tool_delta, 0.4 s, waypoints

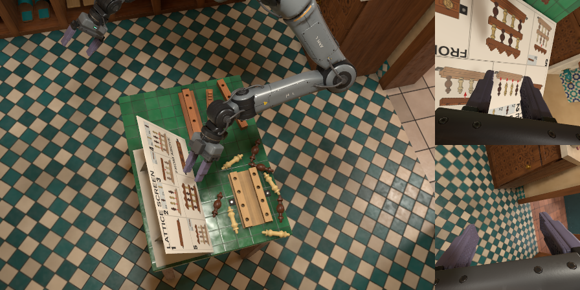R -409 1235 884, -60 64 -48, -66 -73 -15, 94. L 23 1171 389, -36 65 -68, 67 -33 -67, 42. Base. Camera 2156, 8 92 38, 100 -8 0

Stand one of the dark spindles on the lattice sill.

R500500500501500500500 L523516512497502571500 B500500500
